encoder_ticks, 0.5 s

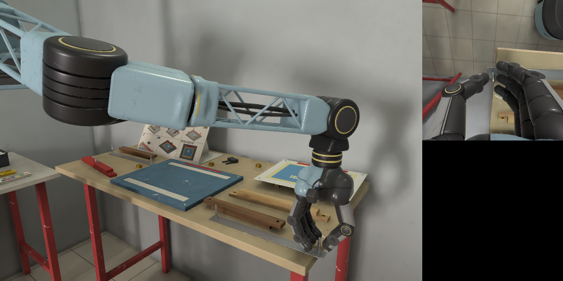R joints 73 108 88 64 74 -81 60, 681 -536 44, -1 0 -100, -38 92 1, 14, tips 0 -19 176, 30 16 178, 0 18 179, -30 15 178. Torso joints 790. Camera 168 -948 433, 48 84 -25, 86 -50 -2
2877,3280,3045,2777,2895,1129,2736,14,0,-19,176,30,16,178,0,18,179,-30,15,178,790

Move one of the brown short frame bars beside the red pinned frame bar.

2874,3280,3045,2775,2895,1130,2736,15,0,-20,176,30,17,178,0,18,179,-30,17,178,790
